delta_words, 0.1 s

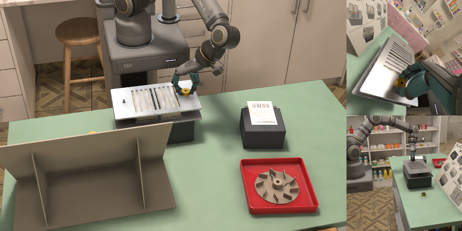R 35 830 1123, 0 100 0, -98 0 18, 20, tips 12 23 104, 21 56 105, 5 55 105. Base. Camera 1748, 0 64 77, 100 0 0

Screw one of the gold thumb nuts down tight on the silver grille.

R left 1 up 1 near 1 cw 8 close 15t504530487i498485495m500486494 B500500500
